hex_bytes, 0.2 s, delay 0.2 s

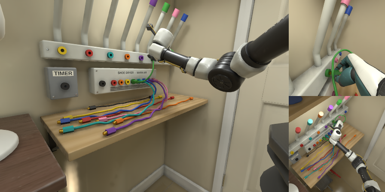R 74 -56 856, -35 59 73, 70 -35 62, 2, tips 9 37 124, 15 62 127, 6 45 63, -10 43 56, -22 42 51. Base. Camera 979, 1 20 98, 100 -3 0

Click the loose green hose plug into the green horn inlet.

800800800800800800FFF7F37C88167F583981E800800800800800800800800800800800800
